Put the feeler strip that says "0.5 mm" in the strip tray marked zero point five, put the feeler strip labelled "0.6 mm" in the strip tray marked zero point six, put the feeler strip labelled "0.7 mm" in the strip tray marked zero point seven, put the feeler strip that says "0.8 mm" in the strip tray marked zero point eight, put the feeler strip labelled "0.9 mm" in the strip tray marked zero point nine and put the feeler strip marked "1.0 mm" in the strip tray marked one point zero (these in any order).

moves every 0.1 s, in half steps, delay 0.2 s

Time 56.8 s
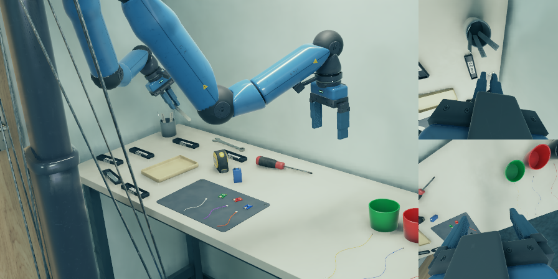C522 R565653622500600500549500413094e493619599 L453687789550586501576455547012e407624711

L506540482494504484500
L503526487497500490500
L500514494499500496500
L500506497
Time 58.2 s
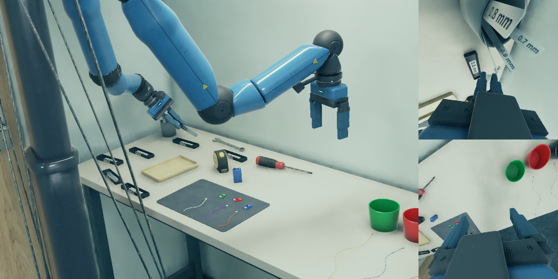C522 R565653622500600500549500413094e493619599 L456699783566575494568444548012e406623715

L488534492
L492534496
L496524498
L500514500
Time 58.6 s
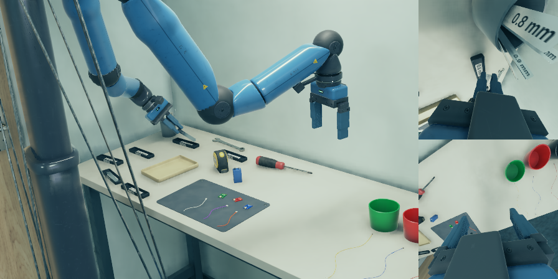C522 R565653622500600500549500413094e493619599 L453706782566575494568444548012e406622717

L500508500
hold
hold
L499500498501500502500
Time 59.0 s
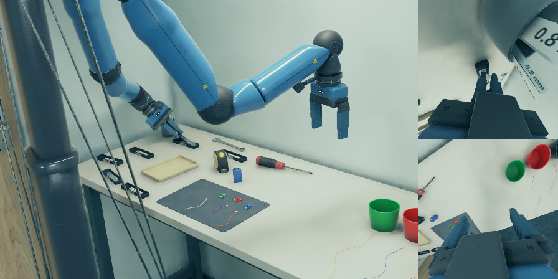C522 R565653622500600500549500413094e493619599 L453708782566575494568444548012e406621718

hold
hold
L500500500500500500514
L500500500500500500509
